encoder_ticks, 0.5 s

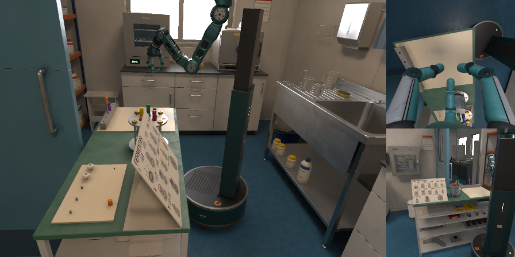R joints -16 19 122 -18 -105 -162, 472 76 299, 0 0 -100, -98 22 0, 32, tips 0 -24 153, 21 12 152, -21 12 152. Torso joints 823. Base. Camera -328 1527 655, 30 -85 -43, -94 -35 5
1868,2268,3440,1838,858,202,32,0,-24,153,21,12,152,-21,12,152,823,0,0,2048

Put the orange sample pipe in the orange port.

1868,2273,3441,1838,852,200,32,0,-24,153,22,12,152,-21,12,152,798,0,0,2048
